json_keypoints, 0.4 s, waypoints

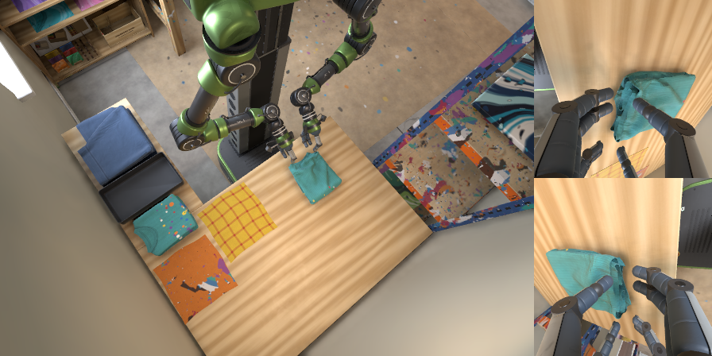R 260 -57 58, 43 11 -90, -91 4 -42, 26, tips 0 -23 146, 12 21 147, -12 21 147. L 269 59 58, 44 -10 -89, 90 7 43, 26, tips 0 22 145, 12 -21 147, -12 -21 147. Base. Camera 582 -506 1399, -21 22 -95, 55 83 7
{"right": {"points": [209.1, -70.0, 166.1, 281.1, -57.7, 68.2, 239.1, -55.7, 48.5], "thumb": [0.0, -22.5, 146.0], "index": [11.5, 21.1, 146.9], "middle": [-11.5, 20.9, 146.7]}, "left": {"points": [216.1, 70.7, 165.6, 289.5, 60.5, 68.4, 247.9, 57.5, 48.3], "thumb": [0.0, 22.4, 145.4], "index": [11.5, -21.1, 146.5], "middle": [-11.5, -21.0, 146.5]}, "base": [0.0, 0.0, 0.000]}

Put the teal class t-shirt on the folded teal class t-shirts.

{"right": {"points": [227.4, -72.1, 209.1, 290.0, -58.6, 105.0, 246.7, -57.0, 89.4], "thumb": [0.0, -22.3, 145.9], "index": [11.5, 21.0, 147.0], "middle": [-11.5, 20.7, 146.7]}, "left": {"points": [230.3, 73.9, 208.4, 293.8, 62.0, 104.7, 250.6, 59.3, 88.8], "thumb": [0.0, 22.3, 145.5], "index": [11.5, -21.0, 146.6], "middle": [-11.5, -20.8, 146.6]}, "base": [0.1, -0.2, 0.000]}
